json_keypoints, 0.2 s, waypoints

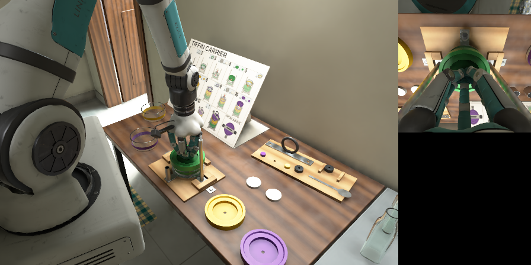R 390 263 834, 0 0 -100, 66 75 0, 0, tips 0 -9 148, 10 -4 149, 6 6 148, -4 5 150, -9 -4 150. Base. Camera 133 -368 1384, 35 74 -57, 89 -45 -3
{"arm": {"points": [389.5, 262.2, 953.8, 383.3, 254.9, 833.8, 396.8, 270.2, 833.9], "thumb": [0.0, -9.2, 147.7], "index": [9.7, -4.2, 148.6], "middle": [6.2, 6.3, 147.8], "ring": [-4.3, 4.9, 150.2], "little": [-9.4, -4.3, 149.5]}, "base": [0.0, 0.0, 0.000]}

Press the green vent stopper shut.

{"arm": {"points": [387.9, 261.6, 938.8, 366.5, 237.5, 818.9, 408.8, 285.4, 818.7], "thumb": [0.0, 19.3, 126.2], "index": [-29.3, 9.7, 113.6], "middle": [-17.7, -24.2, 114.0], "ring": [22.4, -31.6, 114.6], "little": [30.5, 10.6, 113.6]}, "base": [0.1, 0.1, 0.000]}
